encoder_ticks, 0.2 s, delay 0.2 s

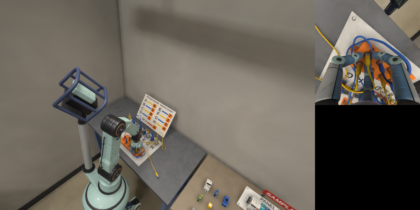R joints -13 -2 142 -4 31 -81, 257 63 60, 0 0 -100, -13 99 0, 27, tips 0 -22 147, 19 11 146, -19 11 147. Torso joints 262. Base. Camera -209 -497 1191, 60 48 -64, 67 -74 7
1899,2029,3664,2005,2406,1126,27,0,-22,147,19,11,146,-19,11,147,262,0,0,2048

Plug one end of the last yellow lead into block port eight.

1901,2030,3662,2006,2406,1123,21,0,-16,147,15,9,146,-15,8,146,262,0,0,2048
